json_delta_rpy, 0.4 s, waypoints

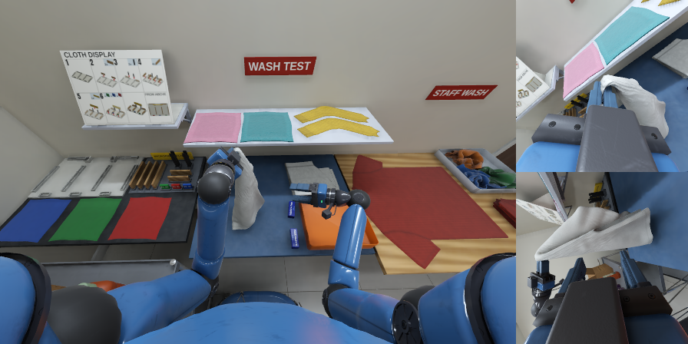R 494 -150 1096, 34 89 -31, -11 -29 -95, 66. L 540 91 1274, 92 -4 -39, -31 -67 -68, 7. Base. Head 0 50. Camera 108 0 1688, 64 0 -77, 0 -100 0

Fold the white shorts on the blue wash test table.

{"right": {"position": {"x": -0.4, "y": 0.0, "z": 0.3}}, "left": {"position": {"x": 0.7, "y": -2.7, "z": 2.0}, "rotation": {"roll": -16.0, "pitch": 4.1, "yaw": 4.2}, "grip": 0.06}}
